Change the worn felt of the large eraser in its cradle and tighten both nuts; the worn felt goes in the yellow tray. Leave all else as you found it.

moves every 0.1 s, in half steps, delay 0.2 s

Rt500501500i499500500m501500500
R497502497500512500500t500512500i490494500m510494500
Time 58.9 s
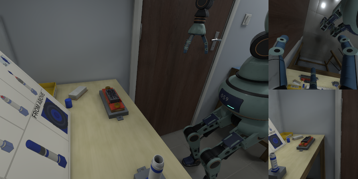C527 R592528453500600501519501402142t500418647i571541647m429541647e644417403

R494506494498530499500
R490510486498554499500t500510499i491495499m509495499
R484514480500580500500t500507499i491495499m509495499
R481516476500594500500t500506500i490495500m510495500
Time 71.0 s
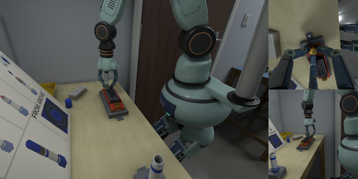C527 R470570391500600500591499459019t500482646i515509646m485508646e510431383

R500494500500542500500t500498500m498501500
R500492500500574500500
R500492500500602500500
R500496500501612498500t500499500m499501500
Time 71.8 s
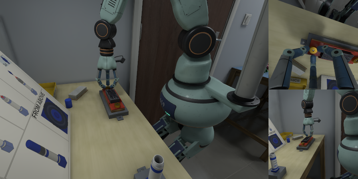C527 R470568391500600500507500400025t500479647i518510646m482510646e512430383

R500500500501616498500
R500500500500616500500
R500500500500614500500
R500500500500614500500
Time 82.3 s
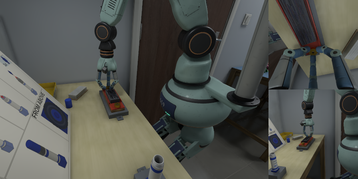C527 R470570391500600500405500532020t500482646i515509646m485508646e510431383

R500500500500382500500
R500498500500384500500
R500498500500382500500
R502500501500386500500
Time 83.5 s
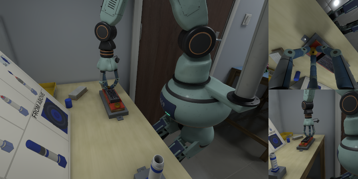C527 R470570391500600500559500419020t500482646i516508646m485509646e510431383

R500500500500478500500
R500500500500496500500i492494496m509497496
Rt500508496i491493495m510497495
hold
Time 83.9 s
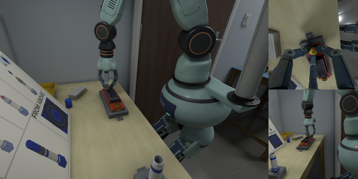C527 R470570391500600500591500459019t500482646i516508646m485508646e510431383

Rt500506498i493494497m508498497
R500500500500502500500t500502499i498498499m503499499
R500498500500506500500t500499500i501500500m499500500
R500496500500522500500t500498500i502501500m498501500
R500494500500542500500
R500494500502572501500
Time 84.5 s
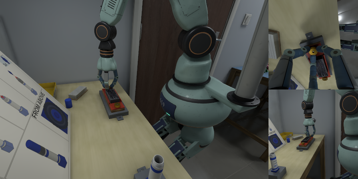C527 R470570391500600500590500457021t500481646i517509647m485509646e510431383

R502494501501600498500
R500496500501612498500m499501500
R500498500500616500500t500499500
R500500500500614500500i500501500
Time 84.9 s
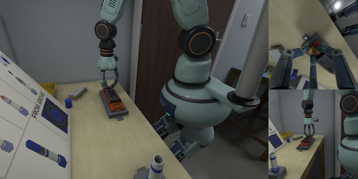C527 R470569391500600500566500425024t500480646i518510646m483509646e512430383

R500500500501614498500m499501500
R500500500501614498500
R500500500500612500500
R500500500500614500500
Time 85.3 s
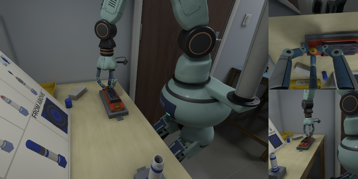C527 R470568391500600500474500404026t500479646i518511647m482510646e512430383

R500500500500616500500
R500500500500614500500
R500500500500612500500
R500500500501614498500
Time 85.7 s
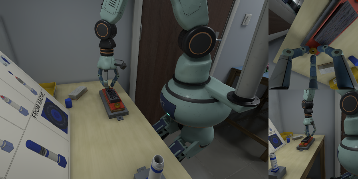C527 R470568391500600500410500457026t500479646i518511647m482511646e512430383

R500500500501614498500
R500500500500612500500
R500500500500614500500
R500500500500614500500
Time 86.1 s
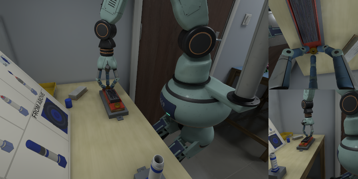C527 R470568391500600500405500530026t500479646i518511647m482511646e512430383

R500500500500614500500
R500500500500616500500
R500500500500616500500
R500500500501614498500
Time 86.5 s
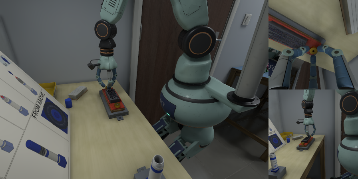C527 R470568391500600500471500596026t500479646i518511647m482511646e512430383

R500500500501616498500
R500506500500616500500
R500512500502604501500
R500508500501566498500
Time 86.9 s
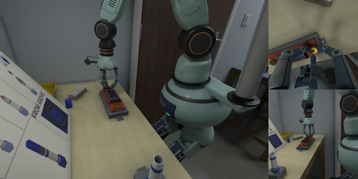C527 R470568391500600500555500584026t500479646i518511647m482511646e512430383

R500502500500522500500
R500500500
R500500500500500500500
hold
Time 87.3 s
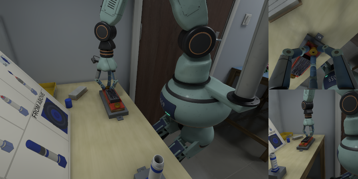C527 R470570391500600500588500547026t500479646i518511647m482511646e510431383

Rt500504500i496497500m503498500
R500500500500498500500
R500500500500494500500t500504500i496497500m504498500
R500500500500486500500t500501500i498499499m501499500
R500500500500472500500t500504498i494497497m505497498
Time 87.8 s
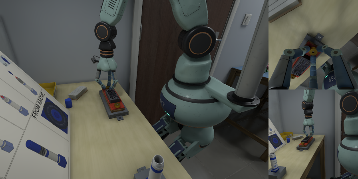C527 R470570391500600500588500547023t500481647i517510647m483510646e510431383

R500500500500436500500t500507496i490494494m509495495
R501500498500402500500t500509496i489492494m511495494
R501500498499388502500
R500500500499384502500
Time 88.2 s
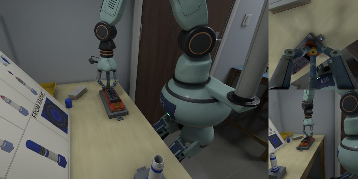C527 R470570391500600500578500562021t500482646i515510647m484509647e510431383

R500500500500384500500i491492495
R500500500500384500500
R500500500500382500500
R500498500500384500500
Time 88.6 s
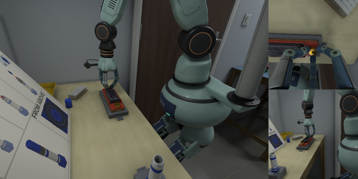C527 R470570391500600500496500600019t500482646i515509646m484508646e510431383

R500498500498384499500
R500500500498382499500
R500500500499382502500
R500500500499382502500
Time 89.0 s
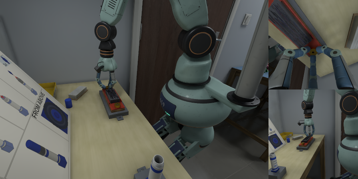C527 R470570391500600500421500561019t500482646i515509646m484508646e510431383

R500500500500386500500
R500500500500386500500
R500500500500384500500
R500498500500382500500
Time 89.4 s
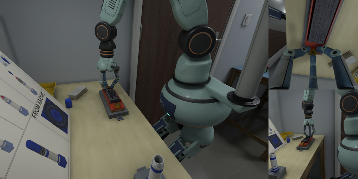C527 R470570391500600500403500477019t500482646i515509646m485508646e510431383

R500500500500384500500i491491495m510497496
R499500502500382500500t500505498i496492497m507499497
R502500501499382502500
R502500501499384502500t500506498i493493496m508497497
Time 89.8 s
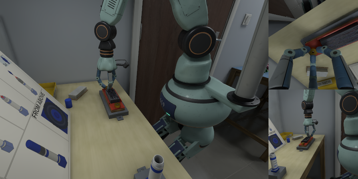C527 R470569391500600500445500416019t500482646i514510646m484508646e510431383

R500500500500386500500t500507497i491493495m509496496
R500500500500382500500t500508496i490493494m510496495
R500500500499384502500
R500500500499390502500
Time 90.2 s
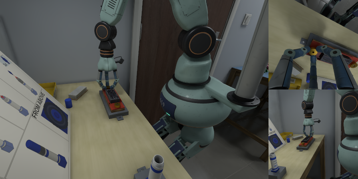C527 R470570391500600500540500408020t500482646i516508647m485509646e510431383

R500500500500434500500
R500500500500478500500
hold
hold
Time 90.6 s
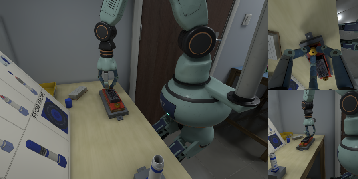C527 R470570391500600500589500455019t500482646i516509646m485509646e510431383

R500498500500502500500t500506498i493494497m507497497
R500498500500506500500t500502499i498498499m502499499
R500496500500522500500t500499500i501501500m499500500
R500494500500542500500t500498500i501501500m499501500
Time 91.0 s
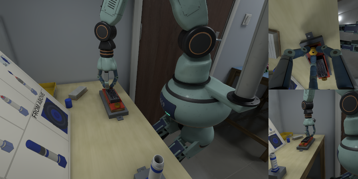C527 R470570391500600500591500458020t500482646i516509646m485509646e510431383

R500494500502574501500
R500494500500600500500
R500496500500612500500t500501500
R500498500501612498500t500499500i501500500m499500500
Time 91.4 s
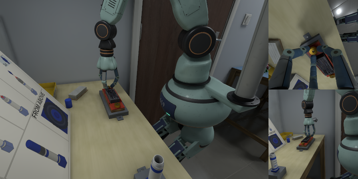C527 R470569391500600500573500431024t500480646i518510647m483510646e511430383

R500500500501612498500i501501500
R500500500500614500500m498500500
R500500500500614500500
R500500500500616500500m499500501
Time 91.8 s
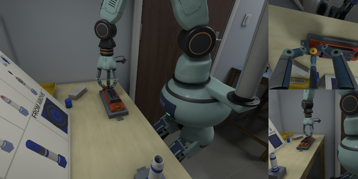C527 R470568391500600500497500400025t500479646i518510647m483510646e512430383

R500500500500612500500
R500500500500612500500
R500500500501616498500
R500500500499614497500
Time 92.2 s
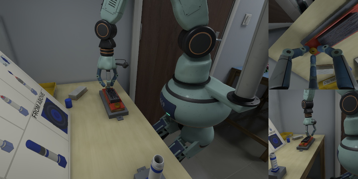C527 R470568391500600500423500437026t500479646i518511647m481510647e512430383

R500500500500612500500
R500500500500614500500
R500500500500612500500
R500500500500614500500
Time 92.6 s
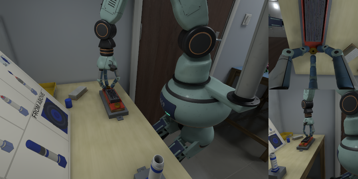C527 R470568391500600500402500518026t500479646i518511647m482510647e512430383

R500500500500616500500
R500500500500614500500
R500500500500612500500
R500500500501612498500
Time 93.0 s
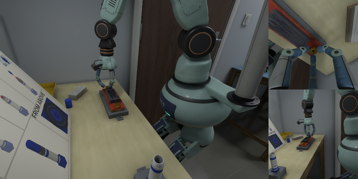C527 R470568391500600500450500586026t500479646i518511647m482510647e512430383

R500500500501614498500
R500502500500614500500
R500508500502614501500
R500512500501606498500
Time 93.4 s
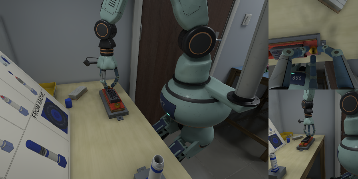C527 R470568391500600500522500598026t500479646i518511647m482510647e512430383

R500508500500564500500
R500502500500522500500
hold
hold
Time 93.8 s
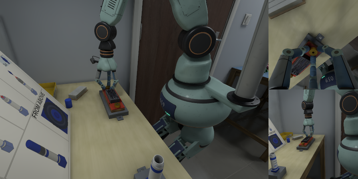C527 R470570391500600500585500553026t500479646i518511647m482510647e510431383

R500500500500498500500t500504501i496497500m505497500
R500500500500494500500
R500500500500484500500t500505500i495497500
R500500500500470500500t500503498i496498498m504498498
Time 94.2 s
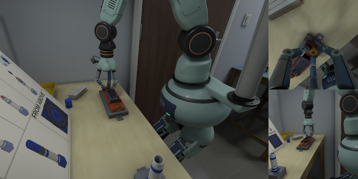C527 R470570391500600500587500550026t500479646i518511647m482510647e510431383

R500502500500438500500t500506496i492495495m509496495
R500502500500404500500t500509495i489493493m513494493
R500500500499388502500t500508496i490493494
R500498500499384502500
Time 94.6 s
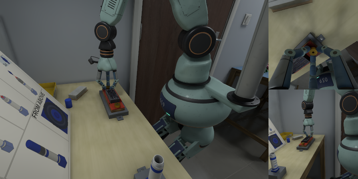C527 R470570391500600500576500565021t500481647i516510647m484508647e510431383

R500498500500384500500
R500500500500384500500i491493495
R500500500499386502500
R500498500499386502500
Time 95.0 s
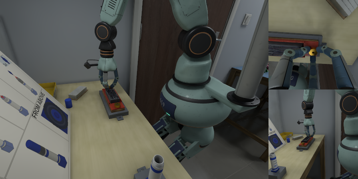C527 R470570391500600500493500600019t500482646i515510646m485508647e510431383

R500498500500386500500
R500500500500386500500
R500500500500386500500
R500500500500386500500
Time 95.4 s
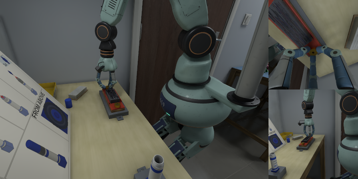C527 R470570391499600500426499567019t500482646i515509646m485508647e511431383

R500498500500384500500
R500498500500384500500
R500500500500386500500
R500500500500386500500
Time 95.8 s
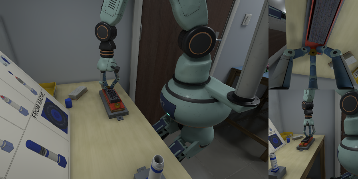C527 R470570391500600500401500487019t500482646i515509646m485508647e510431383

R500500500500386500500i492491495m512496494
R500500500500384500500
R500500500500386500500i494489495m513497494
R500500500502384501500
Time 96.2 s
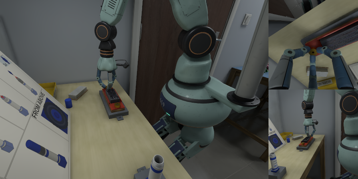C527 R470570391500600500445500417019t500482646i513511646m484507647e510431383

R502500501499384502500
R502500501499386502500i490492495m511495495
R502500501500386500500
R500498500500394500500i489494494m509494495
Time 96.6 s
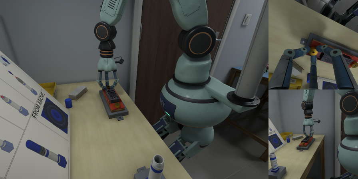C527 R470570391500600500539500408020t500482646i517508646m486509646e510431383

R500496500500434500500
R502492501500474500500
hold
hold
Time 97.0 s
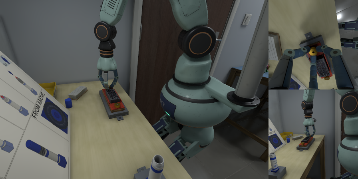C527 R470569391500600500589500455019t500482646i516508646m486509646e511431383

hold
R499484502
R498470504500508500500
R496466509500538500500
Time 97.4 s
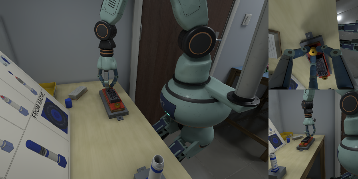C527 R470569391500600500590500457019t500482646i516508646m486508646e511430383

R492470518500570500500
R488482523500588500500
R487494525500598500500
R489500526501600498500
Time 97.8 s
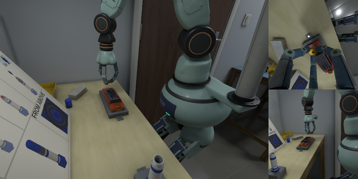C527 R469562393500600500575500434019t500482646i516508646m486509646e516427384

R489500526501600498500i489495495m509494495
R488500527503600499500
R486500527502600501500
R489500526500600500500
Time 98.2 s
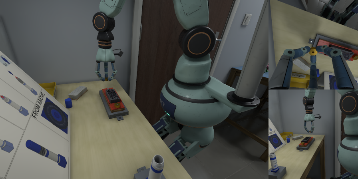C527 R467561398500600500520499402019t500482646i516508646m486509646e515428386

R489500526500600500500
R489500526500600500500
R489500526500600500500
R486500527501600498500
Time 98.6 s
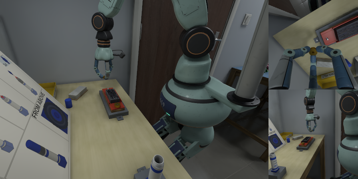C527 R464561405500600500439500421019t500482646i516508646m486508646e513429388

R487506525501598498500
R490534522500584500500
R493558516502566501500
R496566509502538501500
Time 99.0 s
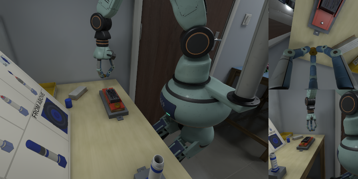C527 R461562410500600500401500484019t500482646i516508646m486508646e510431391

R499560502
R502544501
R500530500m509493495
R500514500
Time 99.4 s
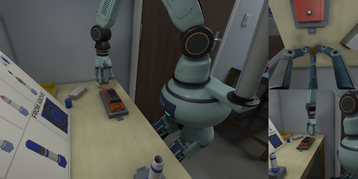C527 R460575413500600500401500515019t500482646i516508646m486508646e501438394

hold
hold
hold
R500500500498500499500t500506498i492496497m507496497
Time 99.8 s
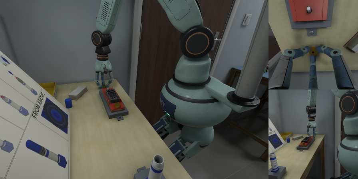C527 R460579413500600501401500515019t500482646i516509646m485508646e499440395

R500498500t500502499i497499499m502498499
Rt500499500i501500500m499501500
R500494500t500497500i503501500m497501500
R500482500t500496500i504502500m497502500
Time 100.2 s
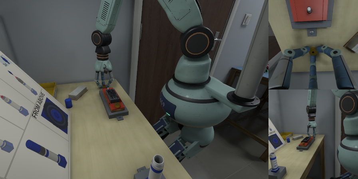C527 R460579413500600500401500515021t500481646i516509646m484508647e499440395

R501466498500502500500
R504440491500512500500m497502500
R510420478500526500500t500499500i501501500m497502500
R521430453500552500500t500499500i501501500
